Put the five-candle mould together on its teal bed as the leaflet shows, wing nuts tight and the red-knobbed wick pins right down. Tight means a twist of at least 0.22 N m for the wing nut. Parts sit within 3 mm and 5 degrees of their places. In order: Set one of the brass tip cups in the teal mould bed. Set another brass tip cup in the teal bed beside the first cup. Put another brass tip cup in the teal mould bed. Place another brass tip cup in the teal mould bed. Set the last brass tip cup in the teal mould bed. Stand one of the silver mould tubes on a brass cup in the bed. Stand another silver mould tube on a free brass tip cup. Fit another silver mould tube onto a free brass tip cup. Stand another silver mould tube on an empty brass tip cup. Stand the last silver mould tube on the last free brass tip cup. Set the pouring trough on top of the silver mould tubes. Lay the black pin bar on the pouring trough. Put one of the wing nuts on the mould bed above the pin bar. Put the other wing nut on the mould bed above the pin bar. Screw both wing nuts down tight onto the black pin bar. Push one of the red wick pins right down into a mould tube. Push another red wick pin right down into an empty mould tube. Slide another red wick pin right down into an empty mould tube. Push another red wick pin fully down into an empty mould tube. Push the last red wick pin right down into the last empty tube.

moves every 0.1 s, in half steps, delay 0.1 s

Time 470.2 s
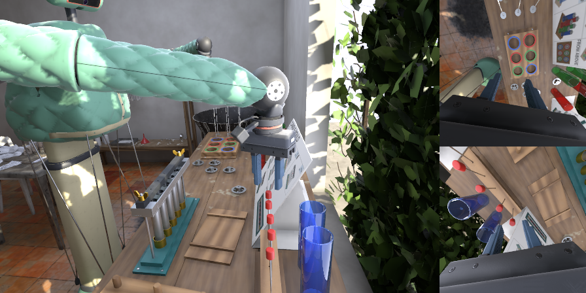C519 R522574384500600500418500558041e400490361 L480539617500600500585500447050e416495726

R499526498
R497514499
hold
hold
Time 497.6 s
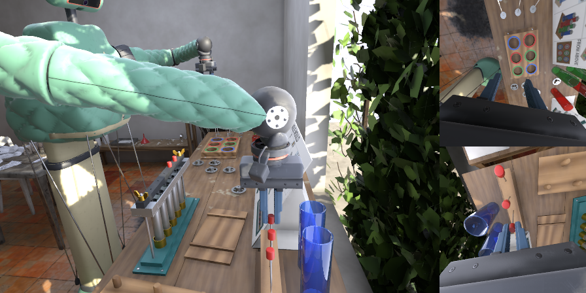C519 R520580360500600500401500516013e396493359 L480539617500600500585500447050e416496726

R497440499
R497424499
R496416499
R496420501
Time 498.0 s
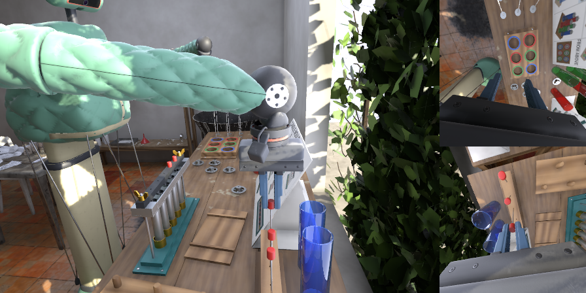C519 R520570360500600500401500516013e394489358 L480539617500600500585500447050e416496726

R498436501
R500454500
R498470501e513486508
R497484499
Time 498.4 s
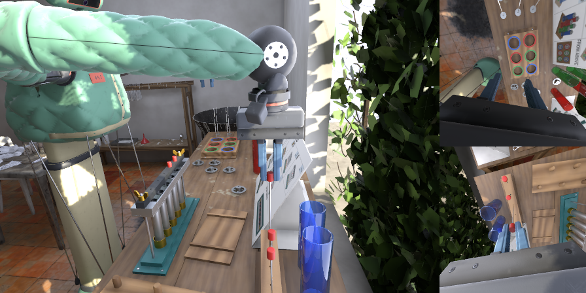C519 R520557360500600500401500516013e393485358 L480539617500600500585500447050e416496726

R497490499
hold
hold
hold
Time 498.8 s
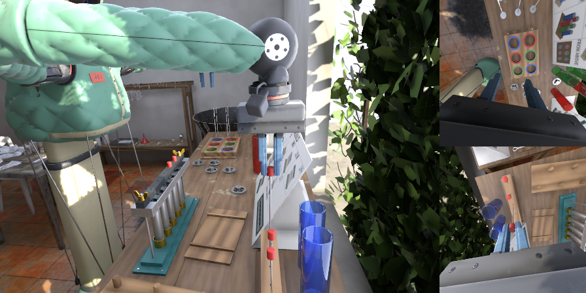C519 R520554360500600500401500516013e393483358 L480539617500600500585500447050e416495726

R491484505
R480472517
R458466537
R437468557
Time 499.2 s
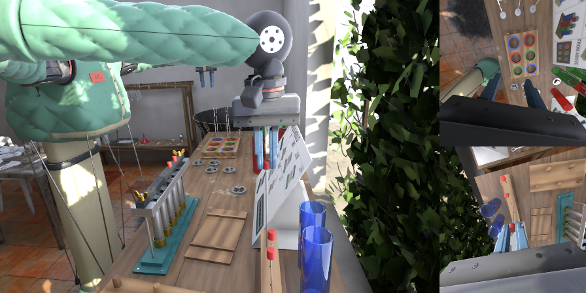C519 R517551363500600500401500516013e391482357 L480539617500600500585500447050e416495726

R426464567
R423464572500500500500
R423466572e456490487
R425468572e461490490
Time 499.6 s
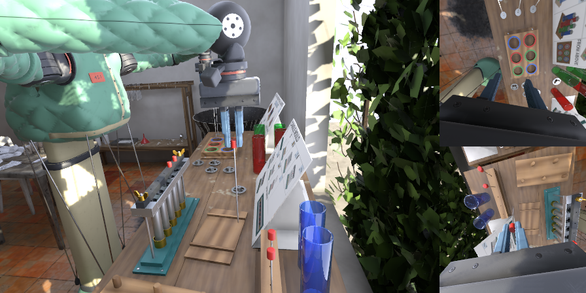C519 R502544377501600499401501516013e379480353 L480539617500600500585500447050e416495726

R425468572e463492491
R425466572e466494492
R423466572e468494494
R423466572500500500500e468496494
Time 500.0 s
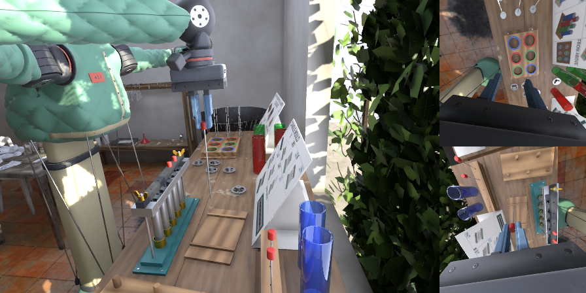C519 R487537392501600499401501516013e368478350 L480539617500600500585500447050e417495726

R423466572e471494495
R425466572e475494496
R423466572e478494497
R423466572e482496498
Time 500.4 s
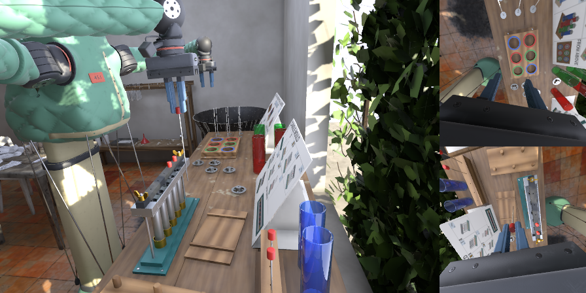C519 R471530408502600498401502516013e359477349 L480539617500600500585500447050e417495726

R426470569e484496497
R433476565e491494499
R445490550e496492501
R463502534e500496500
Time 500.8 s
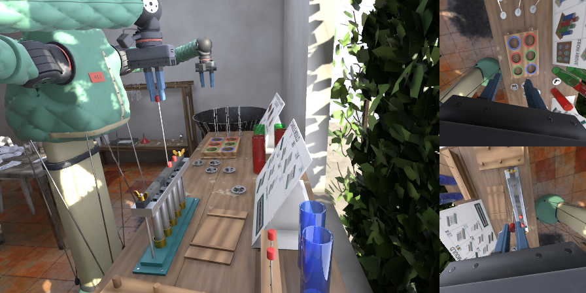C519 R456525422501600498401502516013e353476348 L480539617500600500585500447050e417495726

R480508517e504502499
R492510507500500500500
hold
hold
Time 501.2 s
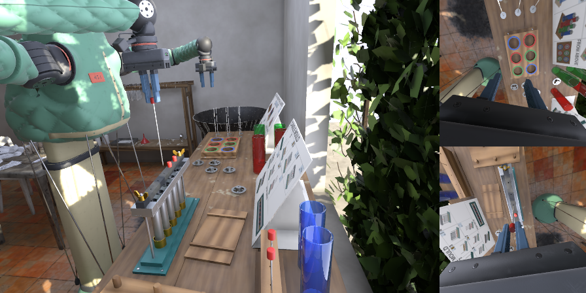C519 R453527425501600499401501516013e353476348 L480539617500600500585500447050e417495726

hold
R496498499
hold
hold
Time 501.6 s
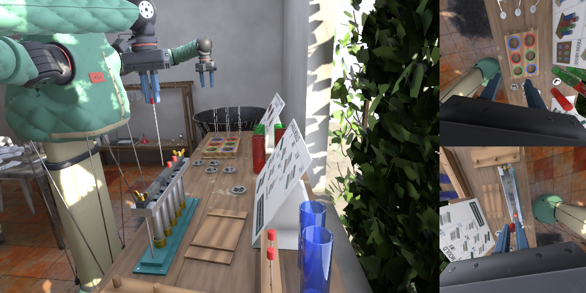C519 R453527425501600499401501516013e352476348 L480539617500600500585500447050e417495726

hold
hold
R496498499
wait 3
R497510499
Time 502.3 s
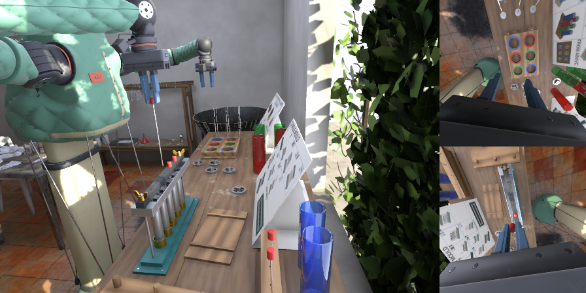C519 R453527425501600499401501516013e352476348 L480539617500600500585500447050e417495726

R497522499
R497526499
R496524499
R496518499
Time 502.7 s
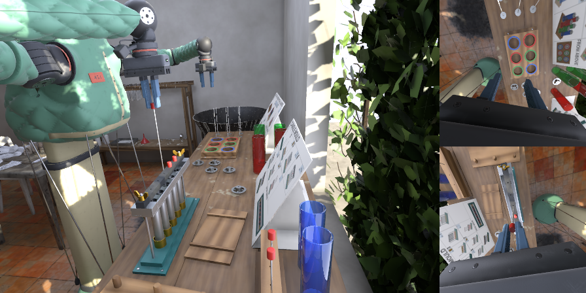C519 R453530425501600498401501516013e352478348 L480539617500600500585500447050e417495726

R497512499
hold
hold
hold
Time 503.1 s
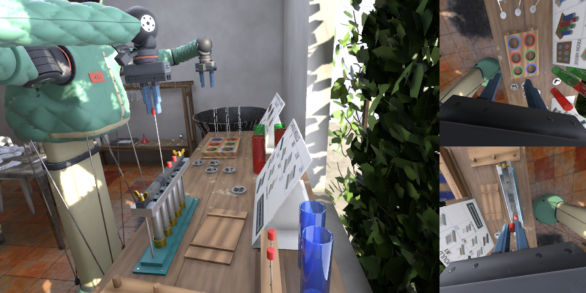C519 R453534425501600499401501516013e352479348 L480539617500600500585500447050e417495726

hold
R497516499
R496536499
R496556499
R497566499e513516500
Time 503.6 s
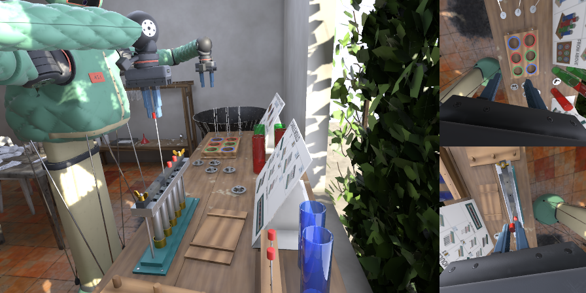C519 R453538425501600499401501516013e353480348 L480539617500600500585500447050e417495726

R497572499e512516498
R498576501e514520497
R498574501e514520497
R496576499502500499500e518520502
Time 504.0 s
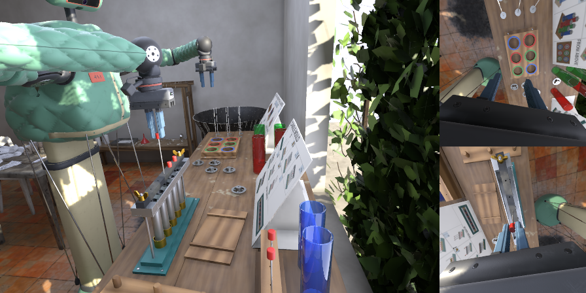C519 R453554425501600499401501516013e354484347 L480539617500600500585500447050e417495726

R497570499
R497568499
R498552501
R498538501
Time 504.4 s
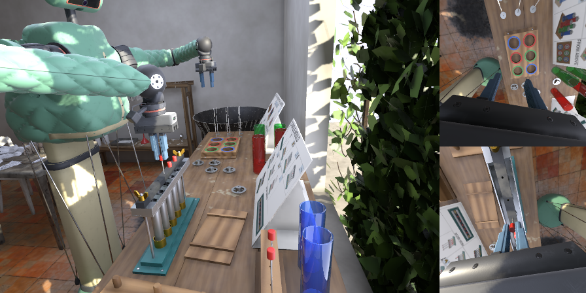C519 R453568425501600499401501516013e356489347 L480539617500600500585500447050e417496726

R496528501
R496524499
R497518499
R497512499
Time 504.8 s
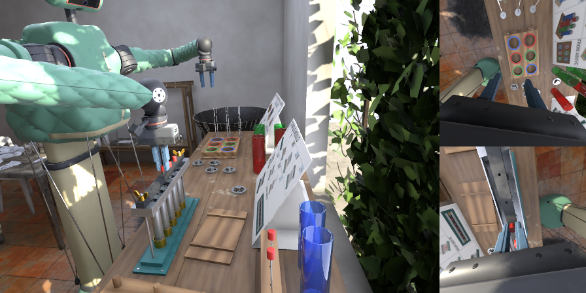C519 R453577425501600499401501516013e357491347 L480539617500600500585500447050e417496726

hold
hold
R498502501500500500520
hold
hold
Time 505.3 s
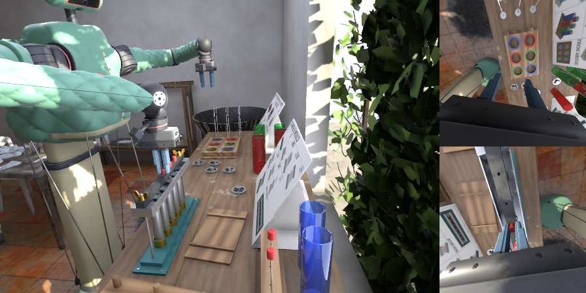C519 R453579425501600499401501516013e358492348 L480539617500600500585500447050e417496726

hold
hold
R496496499
hold
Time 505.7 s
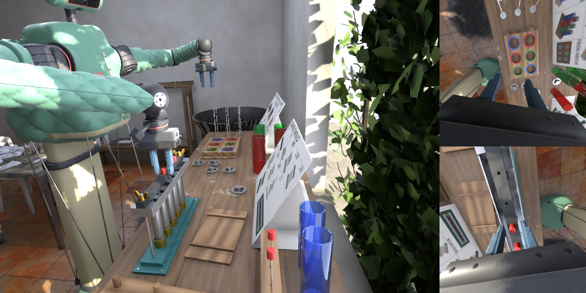C519 R453579425501600499401501516033e358492348 L480539617500600500585500447050e417496726

hold
hold
hold
hold
hold
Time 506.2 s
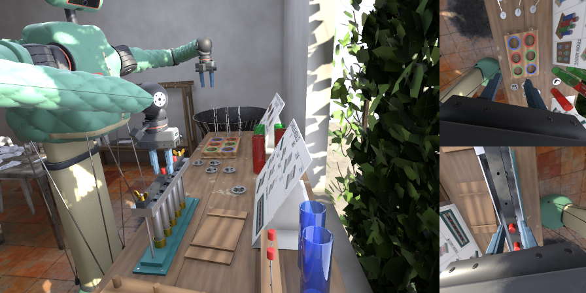C519 R453579425501600499401501516033e358492348 L480539617500600500585500447050e417496726

R500496500
hold
R497498499
hold
hold
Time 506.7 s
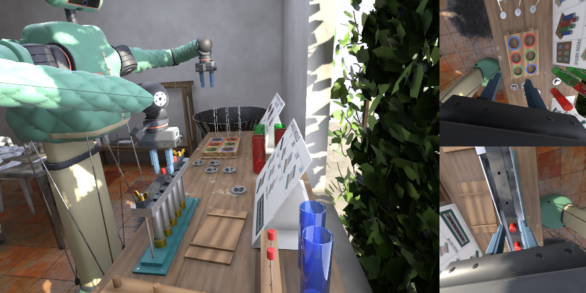C519 R453579425501600499401501516033e358492348 L480539617500600500585500447050e417496726

R498480501
R501464496e502484499
R516452478e503480501
R532450458500500500508e505484503
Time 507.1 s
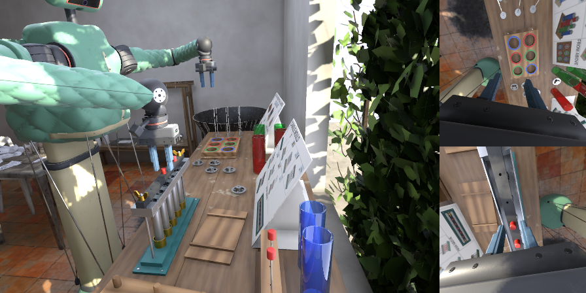C519 R453576425501600499401501516033e357491347 L480539617500600500585500447050e417495726

R550464437e511488503
R563482424
R567496418
R567500416
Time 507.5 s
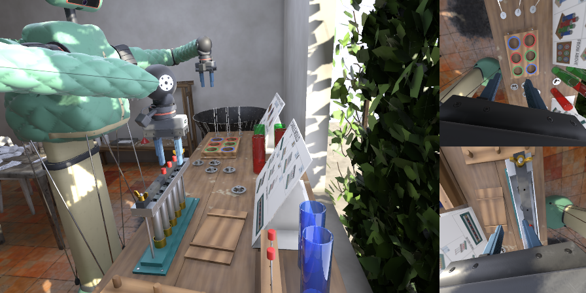C519 R463568413501600500401501516041e357487348 L480539617500600500585500447050e417495726

R567496416
R565496417e543494509
R564496420
R567496418
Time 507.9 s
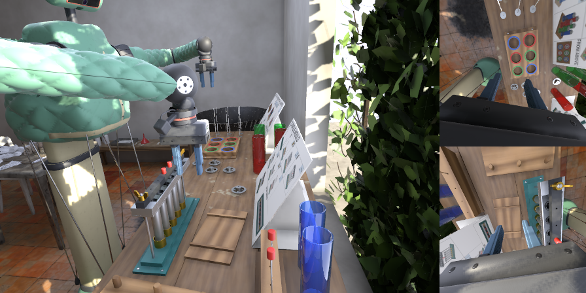C519 R478569395500600500401500516041e362487349 L480539617500600500585500447050e417495726

R566496421
R567496418500500500500
R566496419e560498516
R566498419e565498518
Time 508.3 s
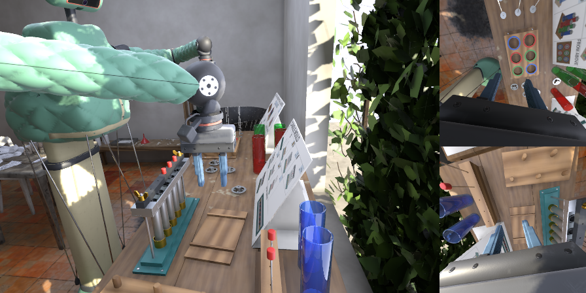C519 R493568377500600500401500516041e371487350 L480539617500600500585500447050e417495726

R566496419e570502521
R564496420e571508523
R559498425e576510525
R557500432e575512528
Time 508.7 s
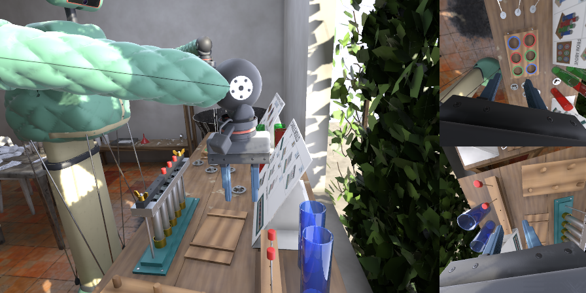C519 R508568360500600501401500516041e383487354 L480539617500600500585500447050e417495726

R545504447e568512526
R530508463
R513508481
R502506493
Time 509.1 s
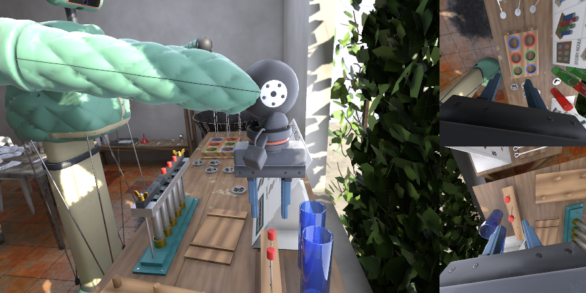C519 R518570348500600500401500516041e393489358 L480539617500600500585500447050e416495726

R497502499
R498500501500500500500
hold
hold
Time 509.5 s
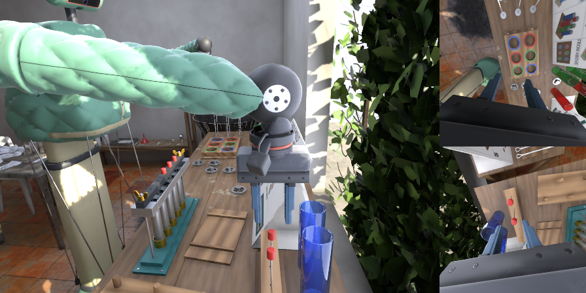C519 R518571347500600500401500516041e394489358 L480539617500600500585500447050e416495726

hold
hold
hold
hold
R496496501
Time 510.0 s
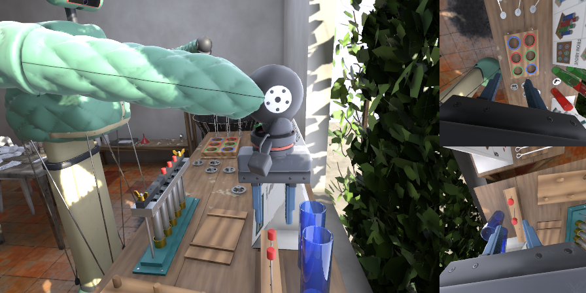C519 R519571347500600500401500516041e394489358 L480539617500600500585500447050e416495726

R496494501
hold
hold
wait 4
R495512504
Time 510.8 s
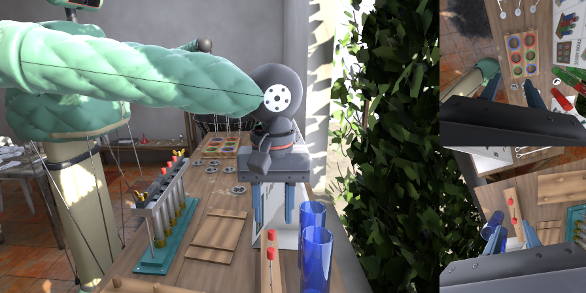C519 R518571347500600500401500516041e394489358 L480539617500600500585500447050e416495726

R494528506
R493538504
R497536503
R498526501
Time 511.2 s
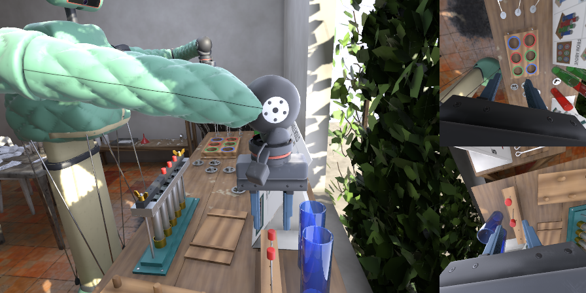C519 R518576348500600500401500516041e394491358 L480539617500600500585500447050e416495726

R498514501
hold
hold
R496496501500500500460
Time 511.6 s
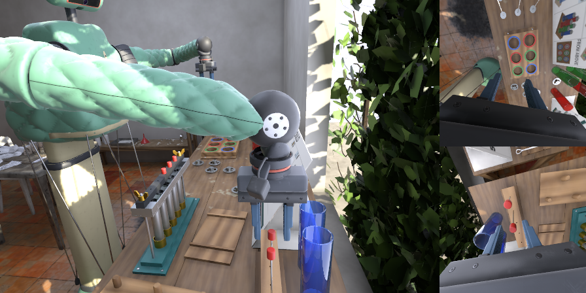C519 R518580348500600500401500516041e394493358 L480539617500600500585500447050e416495726

hold
hold
hold
hold
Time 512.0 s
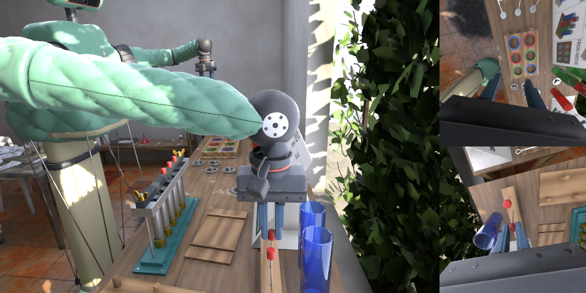C519 R518580348500600500401500516013e395493358 L480539617500600500585500447050e416495726

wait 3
R497482499
R497464499
R496440501
R496424501e510474505
